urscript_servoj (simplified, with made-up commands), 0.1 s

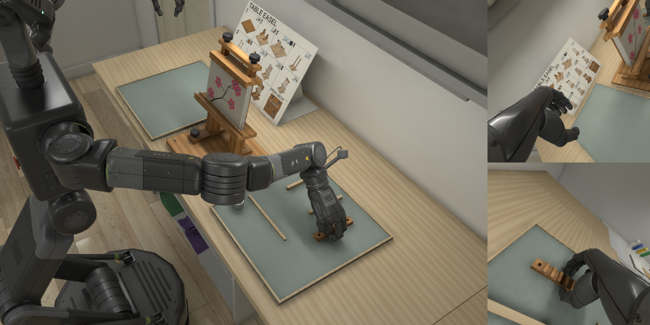R joints 95 45 -120 63 70 -80 116, 550 -496 900, 0 0 -100, -3 -100 0, 32, tips 15 23 124, 24 71 125, 6 71 125, -10 40 66, -22 39 60. L joints 117 66 -91 90 103 -75 -4, 497 343 1191, 0 0 -100, -87 50 0, 37, tips 15 -21 124, 21 -73 125, 4 -73 125, -12 -73 122, -27 -75 109. Torso joints 325. Base. Camera -40 -1010 1887, 37 61 -70, 85 -53 0
right: servoj([1.6532, 0.7815, -2.1017, 1.0982, 1.2224, -1.4022, 2.0319])
right: rq_move(169)
right: set_thumb([0.015, 0.023, 0.124])
right: set_index([0.024, 0.071, 0.125])
right: set_middle([0.006, 0.071, 0.125])
right: set_ring([-0.010, 0.040, 0.066])
right: set_little([-0.022, 0.039, 0.060])
left: servoj([2.0354, 1.1502, -1.5931, 1.5748, 1.8000, -1.3066, -0.0640])
left: rq_move(157)
left: set_thumb([0.015, -0.021, 0.124])
left: set_index([0.021, -0.073, 0.125])
left: set_middle([0.004, -0.073, 0.125])
left: set_ring([-0.012, -0.073, 0.122])
left: set_little([-0.027, -0.075, 0.109])
set_torso([0.325])
set_base([0.000, 0.000, 0.0000])

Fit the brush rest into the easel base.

right: servoj([1.6373, 0.7756, -2.0991, 1.0885, 1.2187, -1.3914, 2.0383])
right: rq_move(168)
right: set_little([-0.021, 0.039, 0.060])
left: set_index([0.021, -0.072, 0.125])
left: set_ring([-0.012, -0.074, 0.122])
left: set_little([-0.028, -0.075, 0.109])
set_base([0.000, 0.000, 0.0001])
